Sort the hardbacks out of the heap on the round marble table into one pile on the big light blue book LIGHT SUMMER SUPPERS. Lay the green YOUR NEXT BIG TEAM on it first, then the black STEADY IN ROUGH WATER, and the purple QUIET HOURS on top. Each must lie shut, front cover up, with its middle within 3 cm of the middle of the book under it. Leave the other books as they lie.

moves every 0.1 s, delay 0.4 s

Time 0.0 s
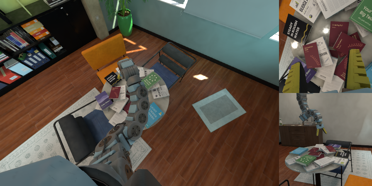C568 R469685358489599513599512493092e499628298

hold
R502502500500501500500
R504503499499503501500
R506506499498507502500
R509509499498509503500
R511511498498512503500
R514513498498514504497
R515515497497516505500
R516516497496517505496
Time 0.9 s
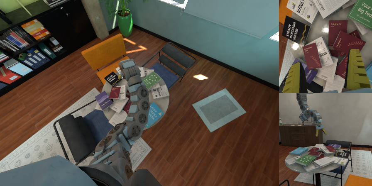C568 R472687358487598512598514484092e500629297

R515516497497516505500
R515515497497516505500
R514514497497516505500
R512512499497516505500
R513513497497516505500
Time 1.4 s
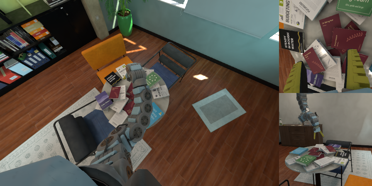C568 R480696357482598511587521455087e506634294

R513513497496517505496
R512513496496517505500
R511511497497516505500
R512511496497516505500
R511511498497516505500
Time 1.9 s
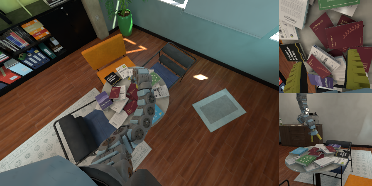C568 R487704355475596511565525428084e511639291

R509511498496516505500
R509511497496516505496
R510510497496516505500
R510510496496516506500
R508508498497516506500
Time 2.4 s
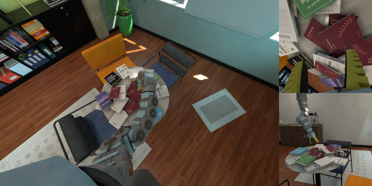C568 R493710353469594513537524410083e515643288

R508508498497516505497
R508507499496516506500
R508506499496516506500
R508506499496515506500
R507507498496515506497
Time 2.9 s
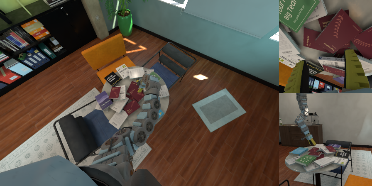C568 R498715352463592517505520402077e519646284

R507505500497516506500
R507504500497516506500
R507503501496516507500
R507502502496516507497
R506501503497515507500
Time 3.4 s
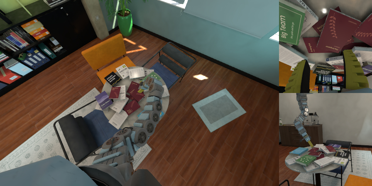C568 R502718351458588522473511404075e522649281

R507501502497515507500
R508500502496515507500
R508500502496515507497
R508499504497516507500
R508498504497516508500
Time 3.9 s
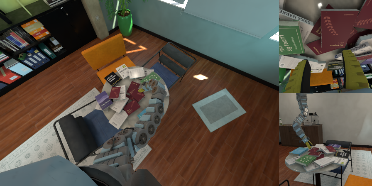C568 R506720352454584530444499417072e525652279

R509497504497515508500
R509496505497515508496
R510495505497515508500
R510494505497515508500
R510493505497515508500
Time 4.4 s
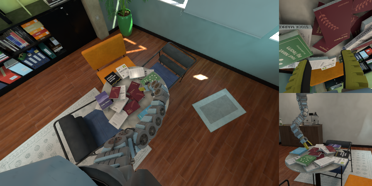C568 R511719354452579538424484437070e528653276

R510492506497515509497
R512491507497515509500
R513490507498514509500
R513489507498514509500
R514488507498515509496
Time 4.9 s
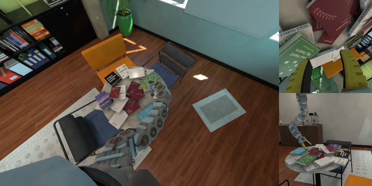C568 R517715357452574548413467463064e530653274

R515486507498515509500
R516486506498514510500
R516485507499514510500
R517484507499514510497
R518483506499514510500
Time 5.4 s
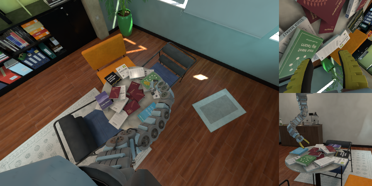C568 R525709361454568558414450490061e534652271

R519481506499514510497
R520481505500514511500
R523479506500514511500
R523479504500513510500
R521480504501512509497
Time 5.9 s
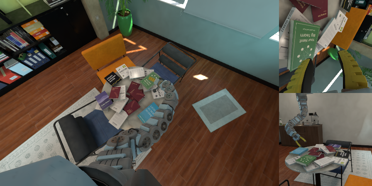C568 R534699364459561568426434514056e538649269

R519482502500511508500
R518482502500510508500
R519481501501509508500
R520481500501509508497
R520481500501510508500
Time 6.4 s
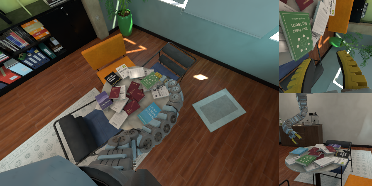C568 R547688366466553577445422530054e542646266

R520480500501510508500
R520481500501509507500
R520481501502509507500
R516485500501508506500
R512489500501505504497
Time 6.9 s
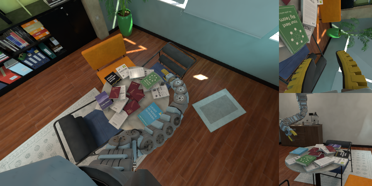C568 R557677366473548584464414537052e546642263

R506493500501503503500
hold
R500500500
hold
hold
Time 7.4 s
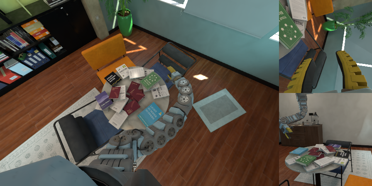C568 R565669366479543588477411539050e548639261

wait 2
R500503500
R500508500e500508500
R500512500e501513500
R500516500e499516500
R500520500e499519500
R500525500e499524500
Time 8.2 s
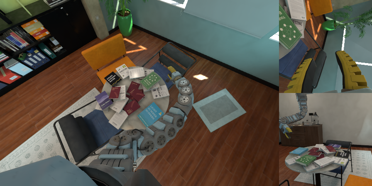C568 R565670366479543588478411539050e548640261

R499525500e500525500
R499523500e500523500
R500523500e499522500
R500522501e500522501
R500519500e500520500
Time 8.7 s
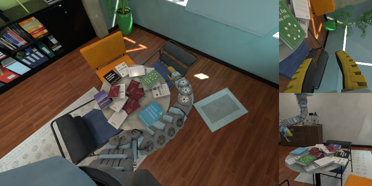C568 R565671366479543588478411539050e547641261

R500519500e500520499
R500521500e500521500
R500520500e500520500
R501518499e500518499
R501519500e501520500
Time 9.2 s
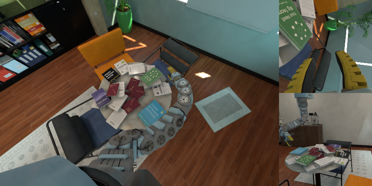C568 R565671366479543588478411539050e547641262

R500519500e500520500
R500521500e499521499
R500522500e499521500
R500521500e500521500
R500518500e500519500
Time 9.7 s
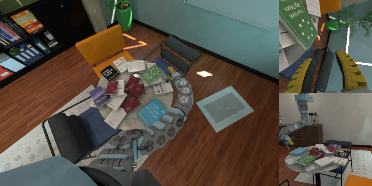C568 R565671366479543588478411539050e547641262

R500520500e500520500
R500521500e500521500
R500520500e500521500
R500520500e500520500
R499517500e501519499
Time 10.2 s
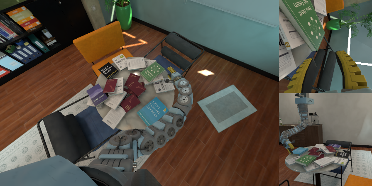C568 R565671366479543588478411539050e547641261

R499513500e500515499
R501508500e502509501
hold
hold
hold
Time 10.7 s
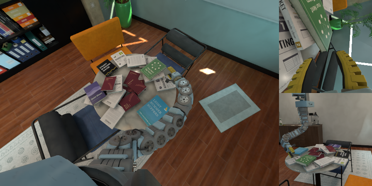C568 R565670366479543588478411539050e548640261

hold
R500501500
hold
R499505503501499500500
R497508506503498501496
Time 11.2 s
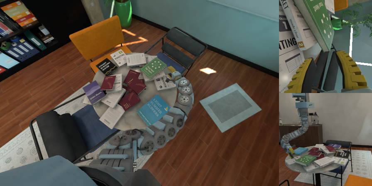C568 R565669366479543588478411539050e548639261

R496511511506498501500
R495514514507497501496
R493514515507497502500
R494512515506497502500
R493508515504498501500
R494505516
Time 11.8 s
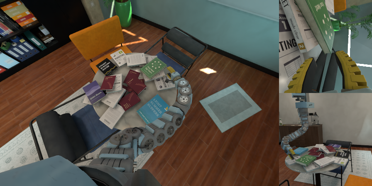C568 R564674370476537589477408532045e546645267

R494503516501500500500
R494502516
R494502516501500500500
R494502516
R496501514
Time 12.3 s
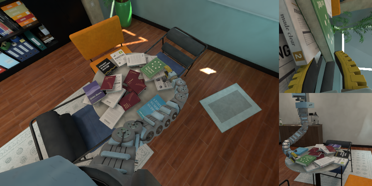C568 R560679379471529591479405524044e543648277

R497502511500501500500
R498502506
R499500502
R500500500500500500500
R500500500500500500460
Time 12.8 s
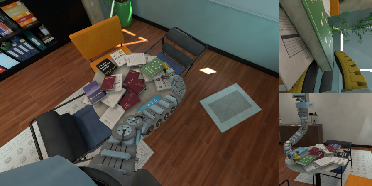C568 R558679387471527592479405522044e541646286

R500500500500500500460
R500500499500500500460
R500500500500500500467
hold
R500501500
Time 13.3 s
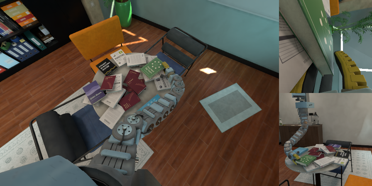C568 R557680388471527592479405522040e541646286

hold
hold
hold
hold
R500500500500500501500
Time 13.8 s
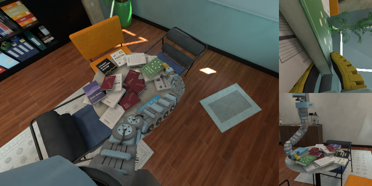C568 R557679388471527592479405521022e541646286

R500499500501500502500
R500496500503501503500
R500494501505501505500
R499492501506500506500
R500490502507500506500
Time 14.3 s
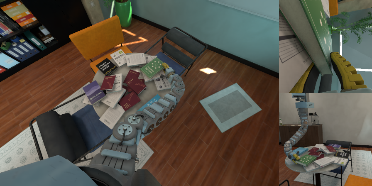C568 R557679388471525592480404520022e541647286

R501491501507500507500
R501491501506500507500
R501491501506501506500
R499491501507500507500
R500486500507500507500
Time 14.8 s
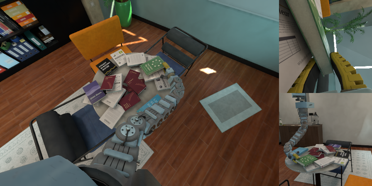C568 R557676388470512594488401509022e542650285

R502477501506500506500
R499472501505500506500
R499469501505500506500
R499472500504500504500
R501480500503500503500
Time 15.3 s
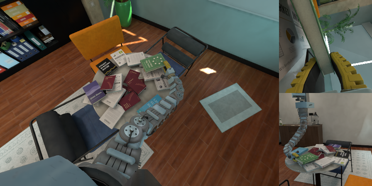C568 R557669388470499595497400498022e543652284

R500488500
R501495501502500503500
hold
R500499500500500502500
hold
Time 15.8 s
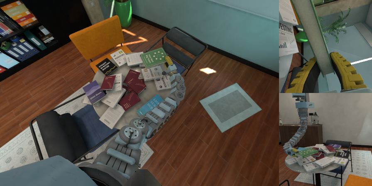C568 R557657388470493595501400493022e543652281

R500499501
hold
R501499501501500503500
R501499502
hold
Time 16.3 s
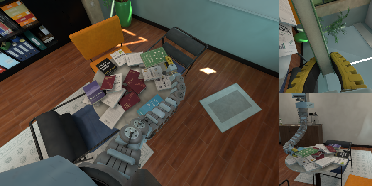C568 R557657388470492595501400492022e543652281

hold
hold
R500499495
R498498488500501502500
R497499478
R494499470501501502500
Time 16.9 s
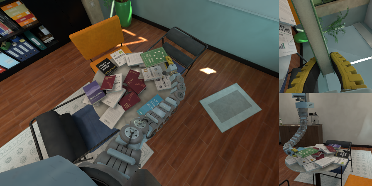C568 R557657388470492595502400492022e543652282

R495500463500502501500
R493499458e499512452
R491498455501501502500e499509449
R493498453501502502500e497509447
R492500451501501502500e495508447
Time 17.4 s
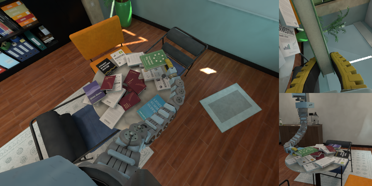C568 R555657377473493596502400493022e541660264

R495500451501502502500e493507449
R495500453500502501500e491504449
R495500451500502501500
R497500451501502502500
R499500451501503502500
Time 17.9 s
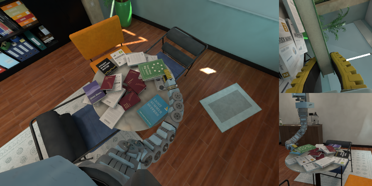C568 R550656351477495597501400495022e539663234

R501501451500503501500
R503501451500503501500
R505500451500504501500e481495457
R507502451500504501500
R509505452500504501500e474505468
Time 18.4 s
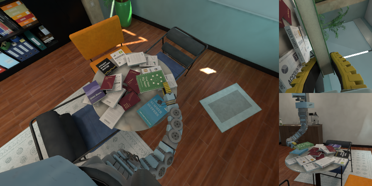C568 R546657323481497598501400497021e531662206

R511510455500505501500e470513476
R512517458500504501500e472516482
R515521462500504502500
R515521468500504502500
R512519474500504501500
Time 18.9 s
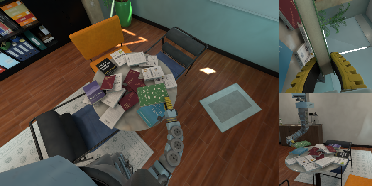C568 R547659296488500599500400500022e517662186

R509516481
R507511487500502501500
R506504493
R503500498
hold
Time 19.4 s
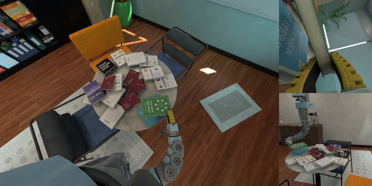C568 R552670277494501600500400501022e509667180

hold
R501505500
R501512500
R501517500499500502500
R501519500498501502500
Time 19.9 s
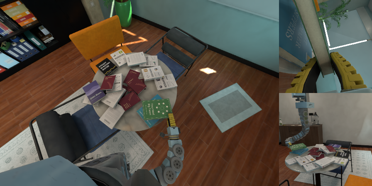C568 R554672275495502600499400502022e509667180

R501514499496500502500
R500508500495500501500
R501505500494500501500e506488493
R500506500493500499500
R500506500493500498500
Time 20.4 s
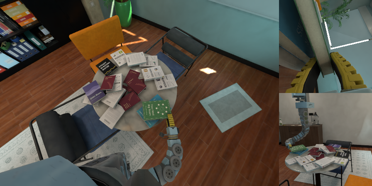C568 R554681275496505600500400505021e508670181

R500506500494500499515
R500506499495499500500
R500506499495499500500
R501503500497500499500
hold
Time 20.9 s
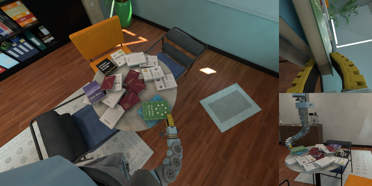C568 R554684275496516599499401516023e510665178

hold
hold
hold
hold
R499499499
